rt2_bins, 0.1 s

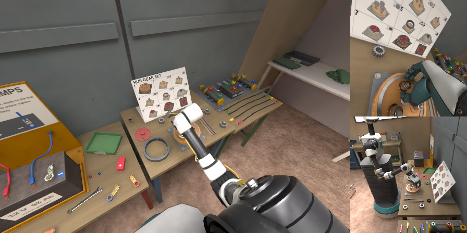R 491 -378 56, 0 0 -100, 87 -50 0, 39, tips 16 18 124, 24 72 126, 7 73 125, -10 43 59, -22 41 53. Base. Camera 99 -48 648, 57 -39 -72, -53 -85 4

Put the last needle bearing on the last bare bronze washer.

0 128 128 128 128 128 128 143 128 128 128 128 127 128 128 128 128 128 126 129 128 127 130 128 128 128
